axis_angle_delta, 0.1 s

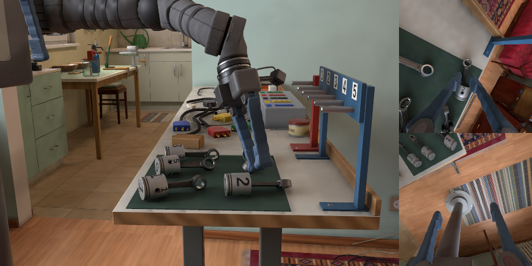R 400 -115 1125, 0 0 -100, 19 -98 0, 124. L 781 83 934, 40 -25 -88, 62 -63 46, 21. Camera 1047 -579 1165, -49 84 -24, 86 50 -2

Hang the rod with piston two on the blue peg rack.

left position: 1.1 -0.7 -2.5; rotation: 0.26 -0.90 0.35 0.2
